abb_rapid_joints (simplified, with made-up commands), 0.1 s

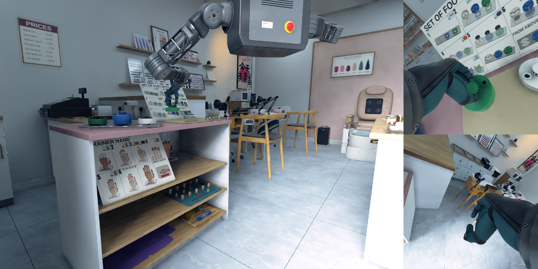R joints 98 70 -75 110 76 -82 40, 544 -332 1260, 1 0 -100, 100 -1 1, 11, tips 17 29 107, 17 65 108, 7 44 74, -10 40 66. L joints 20 48 -32 105 15 -86 76, 537 369 908, -1 0 -100, -73 -69 0, 28, tips 15 -24 125, 26 -66 126, 7 -67 125, -11 -43 55. Torso joints 428. Base. Camera -900 531 916, 96 -25 -15, -25 -97 0
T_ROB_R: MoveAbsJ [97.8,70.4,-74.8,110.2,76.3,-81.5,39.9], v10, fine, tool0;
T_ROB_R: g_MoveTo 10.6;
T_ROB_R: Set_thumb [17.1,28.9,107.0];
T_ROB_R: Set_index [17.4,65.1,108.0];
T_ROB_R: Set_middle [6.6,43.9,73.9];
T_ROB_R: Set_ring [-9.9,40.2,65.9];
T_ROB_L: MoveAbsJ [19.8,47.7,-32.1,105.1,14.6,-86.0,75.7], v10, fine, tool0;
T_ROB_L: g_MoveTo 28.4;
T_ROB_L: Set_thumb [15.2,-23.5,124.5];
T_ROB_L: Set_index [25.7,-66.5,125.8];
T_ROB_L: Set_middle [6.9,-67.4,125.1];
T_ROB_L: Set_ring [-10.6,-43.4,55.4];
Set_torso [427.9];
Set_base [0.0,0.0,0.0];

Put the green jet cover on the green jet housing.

T_ROB_R: MoveAbsJ [97.8,70.4,-74.8,110.1,76.3,-81.6,39.9], v10, fine, tool0;
T_ROB_R: g_MoveTo 10.8;
T_ROB_R: Set_thumb [17.2,28.3,106.8];
T_ROB_R: Set_index [17.9,64.9,108.2];
T_ROB_R: Set_middle [6.5,43.5,73.5];
T_ROB_R: Set_ring [-9.9,40.3,65.3];
T_ROB_L: MoveAbsJ [16.5,51.5,-28.8,108.7,16.1,-91.6,83.1], v300, fine, tool0;
T_ROB_L: g_MoveTo 13.8;
T_ROB_L: Set_thumb [19.0,-59.0,110.9];
T_ROB_L: Set_index [21.6,-47.1,119.5];
T_ROB_L: Set_middle [6.0,-50.9,118.1];
T_ROB_L: Set_ring [-10.8,-43.6,55.4];
